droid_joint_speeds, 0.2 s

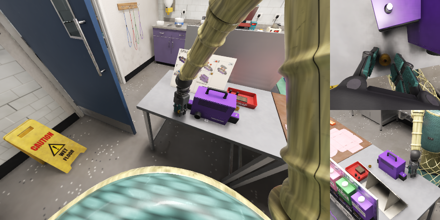R joints 144 -11 19 113 -6 -31 72, 640 9 827, -1 -1 -100, -70 -71 1, 44. Torso joints 515. Base. Camera 129 14 1364, 68 13 -73, 18 -98 0

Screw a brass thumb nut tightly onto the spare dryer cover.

[0.00, 0.00, 0.00, 0.00, 0.00, 0.00, 0.00, 0.85, 0.000, 0.000, 0.000, 0.00]
